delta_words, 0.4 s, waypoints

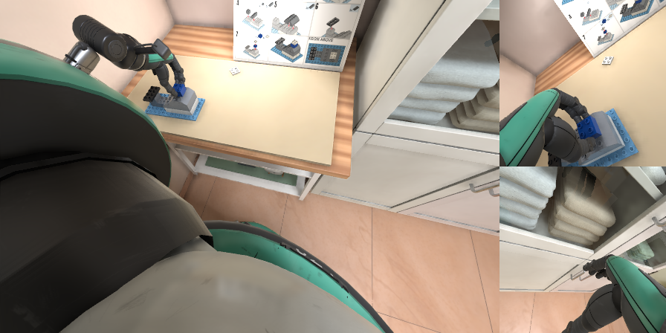R 562 350 119, 0 100 -1, 69 1 72, 96, tips 15 -12 123, 21 106 124, 4 106 125, -13 107 122, -28 104 102. L -250 366 455, 1 100 1, -20 1 -98, 26, tips 15 -25 124, 24 -65 125, 6 -65 125, -10 -43 56, -22 -42 51. Base. Camera 465, -7 90 44, 100 8 0

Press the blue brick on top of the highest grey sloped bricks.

R right 0t500500500 L left 2 up 1 cw 2 close 15t504469489i498517494m499514494r500501500l500500500 B500500500
